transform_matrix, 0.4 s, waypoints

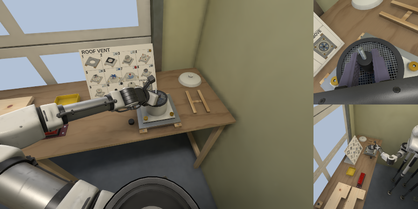R 752 -50 141, 65 -52 -56, -62 -78 0, 22. Base. Camera 249 -7 606, 68 -6 -73, -9 -100 0
matrix: 0.438 -0.624 0.647 0.752 -0.352 -0.782 -0.515 -0.050 0.827 -0.002 -0.562 0.141; gripper: 0.022
base: 0.000 0.000 0.000

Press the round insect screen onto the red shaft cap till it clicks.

matrix: 0.445 -0.624 0.643 0.752 -0.358 -0.782 -0.510 -0.050 0.821 -0.004 -0.571 0.128; gripper: 0.000
